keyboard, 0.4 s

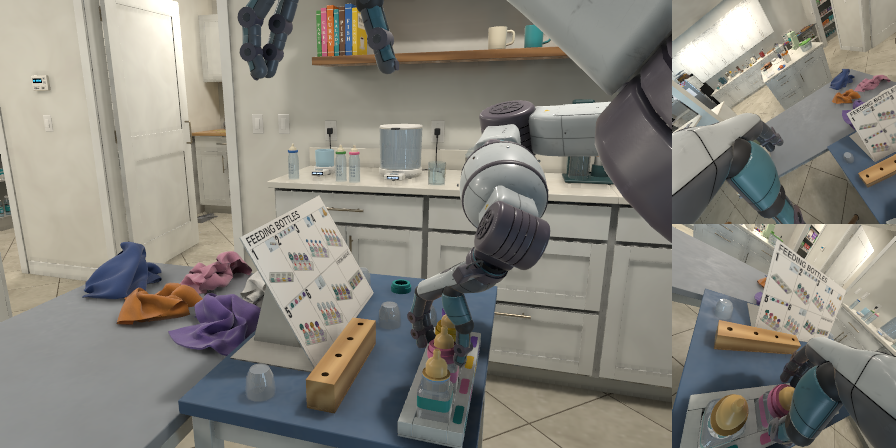R 175 433 816, 2 100 1, -55 0 84, 61, tips 21 16 153, 30 98 154, 6 98 154. L -13 -32 602, 0 100 0, 96 0 -29, 119, tips 22 14 152, 30 -130 154, 6 -130 154. Base. Camera 535, 0 25 97, 100 2 0

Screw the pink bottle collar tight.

R> d2 s2 q37 z2 thumb 0 3 0
